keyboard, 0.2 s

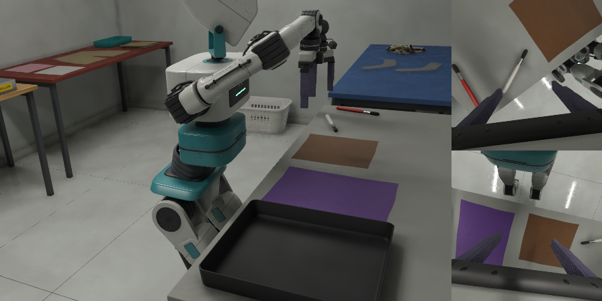R 262 432 1490, 0 100 0, 35 0 94, 128. L 372 509 1866, 2 100 -6, -80 -2 -60, 128. Base. Camera 661, -2 38 93, 100 4 0

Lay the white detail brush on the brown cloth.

L> d19 f32 w3 i1 e12
